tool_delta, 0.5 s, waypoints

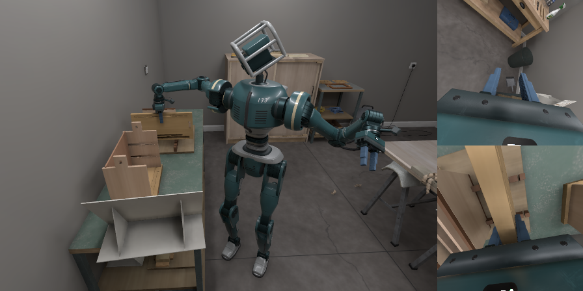R -370 620 1442, 2 100 0, 8 0 -100, 22. L 559 497 739, -30 60 -74, -86 -51 -7, 40. Base. Camera 840, 0 49 87, 100 0 0

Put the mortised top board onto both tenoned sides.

R537584478508512523478 L474557533473484494508 B500500500
